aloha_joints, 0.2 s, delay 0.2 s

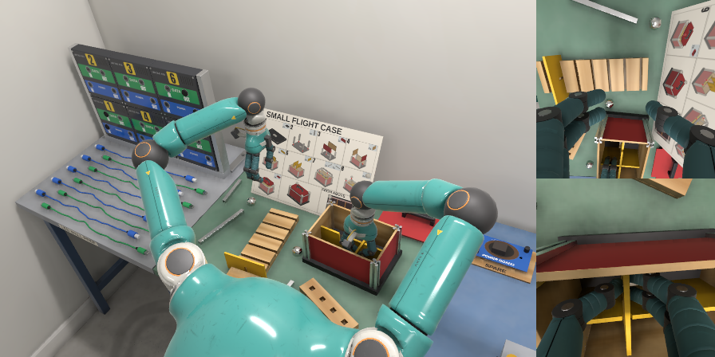R joints 143 47 -113 106 116 -55 -12, 463 -21 83, 3 9 -100, 5 99 9, 0, tips 0 -9 145, 12 8 146, -12 8 147. L joints 128 83 -78 96 -69 103 44, 499 290 248, 0 0 -100, 100 0 0, 44, tips 0 31 145, 12 -30 147, -12 -30 147. Torso joints 387. Base. Camera -337 -371 1124, 60 47 -65, 52 -84 -12
[2.237, 1.443, -1.356, 1.678, -1.204, 1.799, 0.772, 0.35, 0.000, 0.031, 0.145, 0.012, -0.030, 0.147, -0.012, -0.030, 0.147, 2.499, 0.814, -1.977, 1.858, 2.017, -0.963, -0.209, 0.00, 0.000, -0.009, 0.145, 0.012, 0.008, 0.146, -0.012, 0.008, 0.147, 0.387, 0.000, 0.000, 0.000]

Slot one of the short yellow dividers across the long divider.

[2.237, 1.442, -1.356, 1.677, -1.204, 1.799, 0.771, 0.35, 0.000, 0.032, 0.145, 0.012, -0.030, 0.146, -0.012, -0.030, 0.147, 2.496, 0.813, -1.977, 1.855, 2.015, -0.964, -0.211, 0.04, 0.000, -0.013, 0.145, 0.012, 0.012, 0.146, -0.012, 0.011, 0.147, 0.387, 0.000, 0.000, 0.000]
